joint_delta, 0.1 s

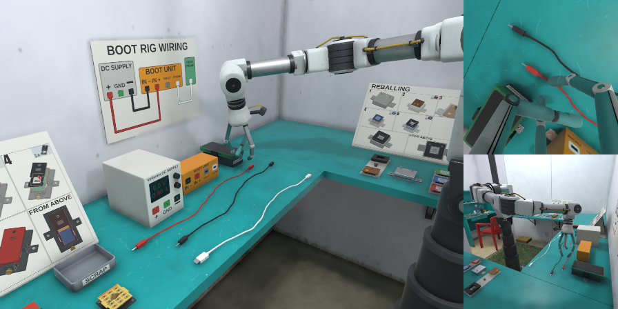R joints 81 15 -90 58 -112 93 126, 650 -113 70, 4 -31 -95, -12 94 -31, 49, tips 0 53 155, 17 10 200, -17 10 200. Torso joints 393. Base. Camera 24 702 487, 60 -71 -38, -76 -65 -1

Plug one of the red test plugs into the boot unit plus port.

R494510497509494489504499i500500500m500500500
